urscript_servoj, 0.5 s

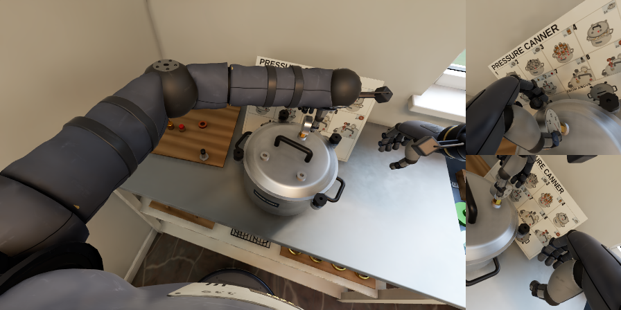R joints 14 42 0 123 47 -90 9, 482 -301 277, 0 0 -100, 96 27 0, 34, tips 16 22 124, 21 71 125, 4 72 125, -13 72 121, -28 74 109. L joints 80 -5 -92 71 43 -83 88, 592 -117 252, 0 0 -100, -99 -15 0, 53, tips 19 -12 124, 23 -80 125, 6 -80 125, -10 -40 66, -22 -39 60. Torso joints 891. Base. Head 12 57. Camera 119 13 729, 54 11 -84, 20 -98 0
servoj([0.2483, 0.7300, -0.0080, 2.1443, 0.8142, -1.5716, 0.1618]) # right
rq_move(164) # right
set_thumb([0.016, 0.022, 0.124]) # right
set_index([0.021, 0.071, 0.125]) # right
set_middle([0.004, 0.072, 0.125]) # right
set_ring([-0.013, 0.072, 0.121]) # right
set_little([-0.028, 0.074, 0.109]) # right
servoj([1.3939, -0.0798, -1.6030, 1.2388, 0.7581, -1.4507, 1.5400]) # left
rq_move(115) # left
set_thumb([0.019, -0.012, 0.124]) # left
set_index([0.023, -0.080, 0.125]) # left
set_middle([0.006, -0.080, 0.125]) # left
set_ring([-0.010, -0.040, 0.066]) # left
set_little([-0.022, -0.039, 0.060]) # left
set_torso([0.891])
set_base([0.000, 0.000, 0.0000])
set_head([0.2008, 0.9912])

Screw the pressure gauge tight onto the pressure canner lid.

servoj([0.2452, 0.7302, -0.0063, 2.1429, 0.8143, -1.5685, 0.1595]) # right
set_thumb([0.015, 0.022, 0.124]) # right
set_index([0.022, 0.072, 0.125]) # right
servoj([1.3992, -0.0511, -1.6132, 1.2749, 0.7640, -1.5074, 1.6136]) # left
rq_move(111) # left
set_thumb([0.013, -0.011, 0.124]) # left
